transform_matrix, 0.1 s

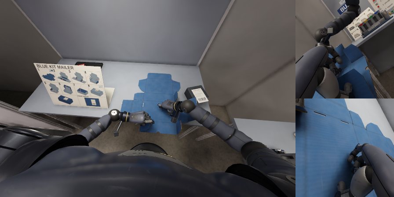R 426 -66 0, 1 0 -100, 50 87 0, 31, tips 16 16 107, 16 79 107, 6 43 75, -10 40 66, -21 40 60. L 300 30 47, 6 -67 -74, -6 74 -67, 30, tips 16 -16 107, 16 -78 107, 6 -43 74, -10 -40 66, -21 -39 60. Base. Camera 116 11 670, 51 8 -86, 16 -99 0
right matrix: -0.867 0.499 0.008 0.426 0.499 0.867 -0.004 -0.066 -0.009 0.001 -1.000 0.000; gripper: 0.031; thumb: 0.016 0.016 0.107; index: 0.016 0.079 0.107; middle: 0.006 0.043 0.075; ring: -0.010 0.040 0.066; little: -0.021 0.040 0.060
left matrix: -0.997 -0.062 0.055 0.300 -0.083 0.742 -0.665 0.030 0.000 -0.667 -0.745 0.047; gripper: 0.030; thumb: 0.016 -0.016 0.107; index: 0.016 -0.078 0.107; middle: 0.006 -0.043 0.074; ring: -0.010 -0.040 0.066; little: -0.021 -0.039 0.060
base: 0.000 0.000 0.000

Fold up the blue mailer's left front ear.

right matrix: -0.867 0.499 0.003 0.424 0.499 0.867 -0.003 -0.066 -0.005 -0.001 -1.000 -0.005; gripper: 0.032; thumb: 0.017 0.015 0.108; index: 0.015 0.080 0.108; middle: 0.006 0.044 0.074
left matrix: -0.997 -0.057 0.059 0.302 -0.082 0.712 -0.697 0.021 -0.003 -0.700 -0.714 0.034; gripper: 0.031; thumb: 0.017 -0.015 0.106; index: 0.016 -0.079 0.107; middle: 0.006 -0.043 0.073
